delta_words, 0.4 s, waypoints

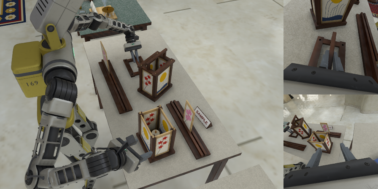R 1 759 441, 58 57 58, 71 -1 -70, 60. L -35 1063 1281, 24 69 -68, -94 0 -34, 14. Base. Camera 1860, 0 74 67, 100 0 0

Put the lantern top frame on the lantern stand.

R right 0 L up 60 near 1 tipaway 0 close 13 B500500500
